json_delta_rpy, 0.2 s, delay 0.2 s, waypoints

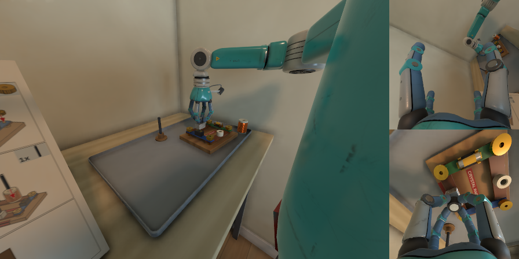R 430 -482 76, 2 -1 -100, -27 96 -2, 24, tips 0 -18 122, 18 0 122, 0 19 122, -18 0 122. L 338 -19 425, 28 -96 -7, -92 -25 -29, 126, tips 0 73 123, 73 0 123, 0 -73 123, -73 0 123. Base. Head -51 24. Camera 134 -72 251, 57 -71 -41, -78 -62 0

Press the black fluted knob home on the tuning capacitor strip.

{"right": {"position": {"x": 10.0, "y": 3.0, "z": 26.4}, "grip": 0.22, "thumb": {"thumb_x": 0.0, "thumb_y": -1.1, "thumb_z": -0.5}, "index": {"index_x": 1.7, "index_y": 0.0, "index_z": 0.1}, "middle": {"middle_x": 0.0, "middle_y": 0.8, "middle_z": -0.4}, "ring": {"ring_x": -1.7, "ring_y": 0.0, "ring_z": -0.5}}, "left": {"position": {"x": 0.0, "y": -0.1, "z": -0.1}}, "base": {"forward": 0.2, "left": 0.0, "turn_left": 0.0}, "head": {"pan": 0.1, "tilt": -0.1}}
